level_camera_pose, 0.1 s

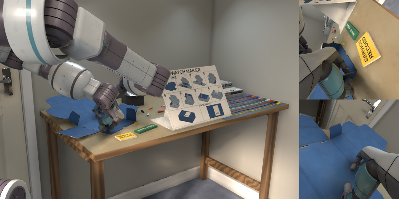R -222 555 1620, -2 100 0, -99 -2 17, 27, tips 24 25 133, 25 91 135, 8 54 93. L -199 536 1414, -49 82 30, -60 -6 -80, 0, tips 24 -43 134, 28 -66 136, 8 -54 93. Base. Camera 557, 0 26 96, 100 -1 0
R445639655498600500401498517027t500500500i500500500m500500500 L450634604451582530440494420000t500500500i500500500m500500500 B500500500

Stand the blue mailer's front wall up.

R446645654500600499401500517036t501495502i498508506 L449633605468592520439496421000t501496498i501505497m500500499
